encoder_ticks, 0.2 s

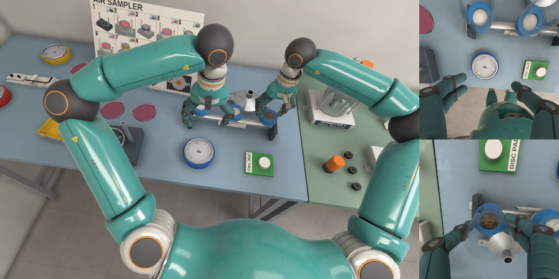R joints 155 54 -95 85 -60 93 145, 540 -69 111, 0 -1 -100, -12 99 -1, 50, tips 0 -35 145, 12 33 146, -12 32 146. L joints 159 72 -79 107 -52 106 -15, 416 142 188, 0 0 -100, 0 -100 0, 77, tips 0 48 145, 12 -47 146, -12 -47 146. Torso joints 237. Base. Camera 73 134 658, 52 -1 -86, 10 -99 7
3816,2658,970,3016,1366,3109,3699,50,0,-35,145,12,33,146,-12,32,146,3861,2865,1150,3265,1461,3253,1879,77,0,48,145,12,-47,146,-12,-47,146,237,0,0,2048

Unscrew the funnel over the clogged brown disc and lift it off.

3788,2660,1017,3017,1341,3132,3439,36,0,-11,138,12,13,141,-12,12,141,3861,2865,1150,3265,1461,3253,1880,78,0,48,145,12,-47,146,-12,-47,146,237,0,0,2048
